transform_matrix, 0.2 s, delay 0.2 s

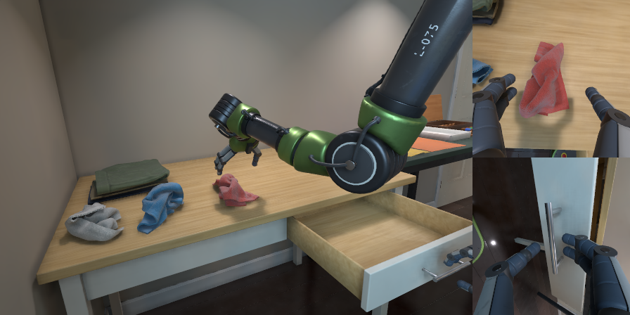R 186 -34 744, 85 1 -53, 53 1 85, 34, tips 0 -26 146, 12 25 147, -12 26 147. L 652 320 937, 58 0 -82, 0 -100 0, 110, tips 0 64 146, 12 -63 147, -12 -62 147. Base. Camera -105 623 1184, 90 -36 -26, -38 -92 -5
right matrix: -0.013 0.527 0.850 0.186 1.000 0.007 0.012 -0.034 0.000 0.850 -0.527 0.744; gripper: 0.034; thumb: 0.000 -0.026 0.146; index: 0.012 0.025 0.147; middle: -0.012 0.026 0.147
left matrix: 0.817 0.003 0.576 0.652 0.003 -1.000 0.002 0.320 0.576 0.000 -0.817 0.937; gripper: 0.110; thumb: 0.000 0.064 0.146; index: 0.012 -0.063 0.147; middle: -0.012 -0.062 0.147
base: 0.000 0.000 0.000

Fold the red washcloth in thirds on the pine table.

right matrix: 0.098 0.546 0.832 0.187 0.994 -0.099 -0.052 -0.030 0.054 0.832 -0.553 0.766; gripper: 0.036; thumb: 0.000 -0.027 0.146
left matrix: 0.823 -0.005 0.568 0.654 -0.005 -1.000 -0.002 0.318 0.568 -0.001 -0.823 0.936; gripper: 0.079; thumb: 0.000 0.047 0.146; index: 0.012 -0.045 0.147; middle: -0.012 -0.046 0.147
